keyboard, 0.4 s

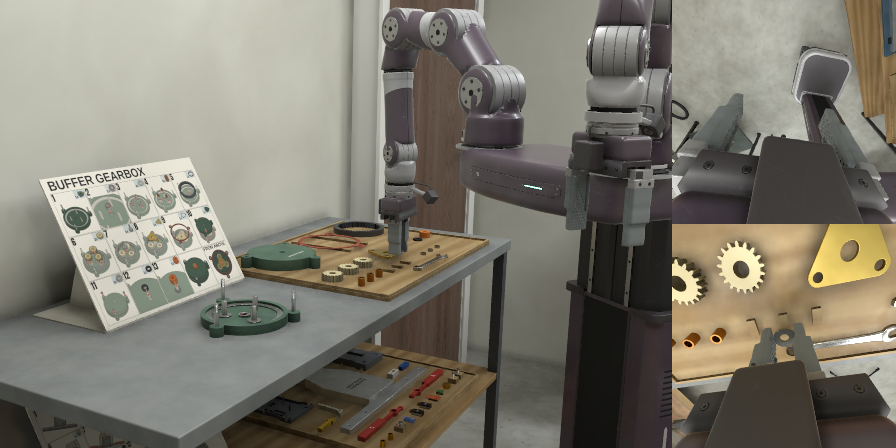R 151 426 1801, 1 100 0, 50 0 86, 24. L 351 209 1010, 0 100 0, -41 0 91, 94. Base. Camera 483, 0 20 98, 100 -1 0

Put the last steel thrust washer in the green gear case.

R> a18 r2 s20 e8 x24 L> w1
